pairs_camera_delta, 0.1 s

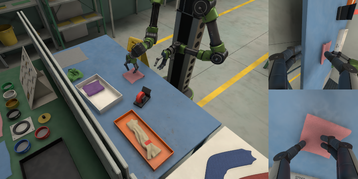R -24 -161 1399, -1 68 73, 90 32 -29, 39, tips 0 -29 146, 12 27 147, -12 27 147. L 196 -196 1417, -57 80 18, -55 -21 -81, 59, tips 0 39 145, 12 -38 146, -12 -37 147. Base. Camera 944, -3 -69 -72

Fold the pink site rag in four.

R: position x=+6 y=+7 z=+6 rotation rx=-0.3 ry=+3.2 rz=+2.1 grip=+1 thumb thumb_x=+0 thumb_y=+1 thumb_z=+0 index index_x=+0 index_y=+0 index_z=+0 middle middle_x=+0 middle_y=+0 middle_z=+0 | L: position x=+6 y=-3 z=+33 rotation rx=-4.5 ry=-3.6 rz=+4.7 grip=+1 thumb thumb_x=+0 thumb_y=+0 thumb_z=+0 middle middle_x=+0 middle_y=-1 middle_z=+0 | base forward=+0 left=+0 turn_left=+0.0
